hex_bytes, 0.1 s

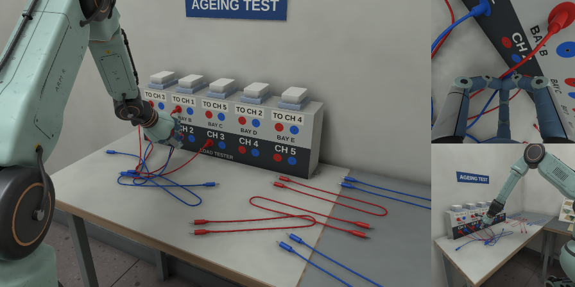R -135 472 1013, 39 72 57, 92 -34 -20, 0, tips 0 -10 133, 6 2 131, -6 6 134. Base. Camera 546, -1 43 90, 100 3 0

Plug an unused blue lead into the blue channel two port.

82D819865800800800FFF800800800800800800800800800800800800
